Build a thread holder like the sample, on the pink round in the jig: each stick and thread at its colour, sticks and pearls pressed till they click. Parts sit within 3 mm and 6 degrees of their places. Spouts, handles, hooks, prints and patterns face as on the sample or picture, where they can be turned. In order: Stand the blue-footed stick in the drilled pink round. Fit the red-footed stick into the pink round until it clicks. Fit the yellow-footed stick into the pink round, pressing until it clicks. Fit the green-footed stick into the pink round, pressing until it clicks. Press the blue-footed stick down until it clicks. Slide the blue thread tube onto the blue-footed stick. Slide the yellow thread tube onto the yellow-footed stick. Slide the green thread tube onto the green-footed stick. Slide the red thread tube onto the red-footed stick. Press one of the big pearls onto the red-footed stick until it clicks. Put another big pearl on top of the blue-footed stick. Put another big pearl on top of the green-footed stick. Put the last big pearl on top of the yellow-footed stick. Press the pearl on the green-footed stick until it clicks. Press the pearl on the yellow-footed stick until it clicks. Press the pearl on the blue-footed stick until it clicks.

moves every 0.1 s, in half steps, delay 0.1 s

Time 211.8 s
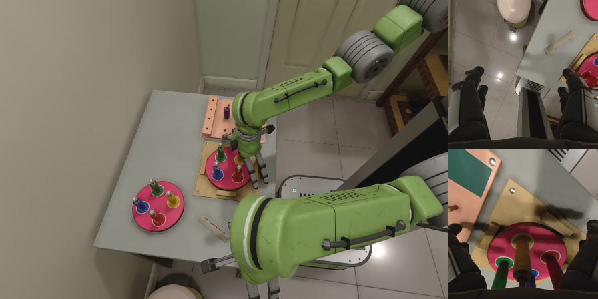C559 R515674345499600499547500412126t518401628i518602629m482601629r482398629e585599376 L513633266501600500473500596127t518574647i518426647m482426647r482574647e585587285

R516538508
R516538508
R516538508
hold
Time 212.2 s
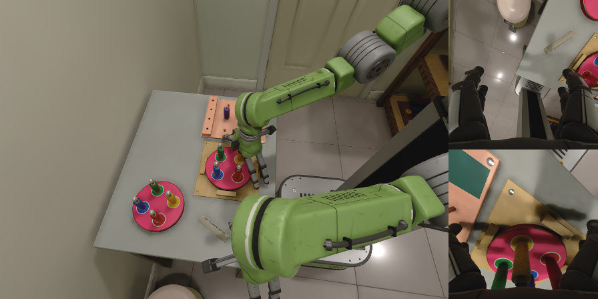C559 R515674345497600499547500412126t518401628i518602629m482601629r482398629e586600376 L513633266500600500473500596127t518574647i518426647m482426647r482574647e585587285

hold
hold
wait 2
R511534509
R509528509
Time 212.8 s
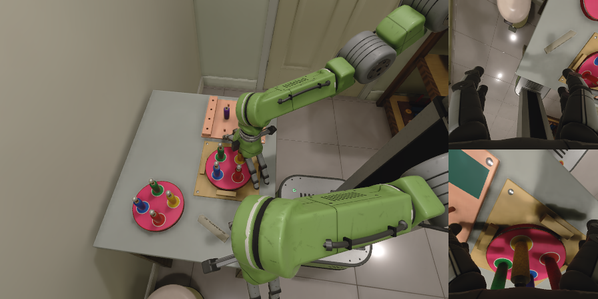C559 R515674345496600499547501412126t518401628i518602629m482601629r482398629e587600376 L513633266500600500473500596127t518574647i518426647m482426647r482574647e585587285

R507522507
R505514507
R503506505
R502500503
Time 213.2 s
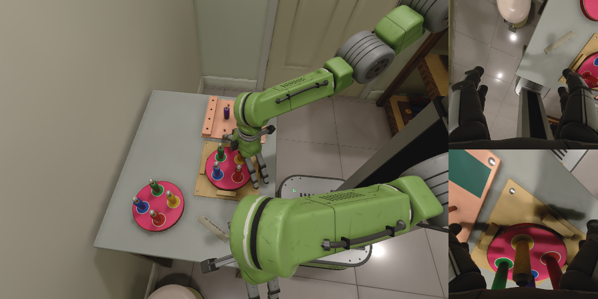C559 R515674345498600499547500412126t518401628i518602629m482601629r482398629e586599376 L513634266501600500473500596127t518574647i518426647m482426647r482574647e585587285

R501494502
R501486502
R503464500
R499442498
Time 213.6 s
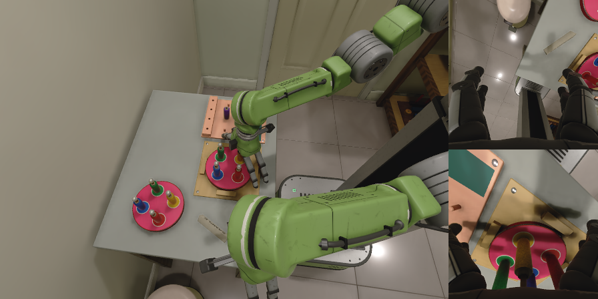C559 R515670345500600500547500412126t518401628i518602629m482601629r482398629e585598376 L512634266501600500473500596127t518574647i518426647m482426647r482574647e585587285

R489430491
R473432480
R447456464
R425482450
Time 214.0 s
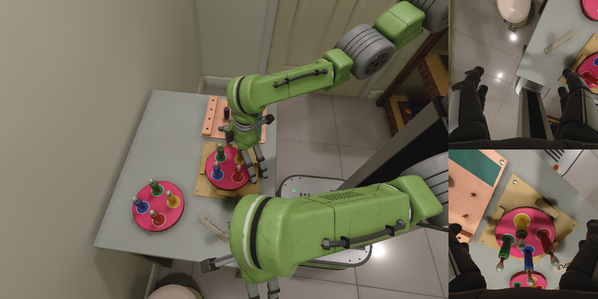C559 R510658342499600500547500412126t518401628i518602629m482601629r482398629e583594374 L513633266501600500473500596127t518574647i518426647m482426647r482574647e585587285

R418498443
R422504445
R445528461
R469552478
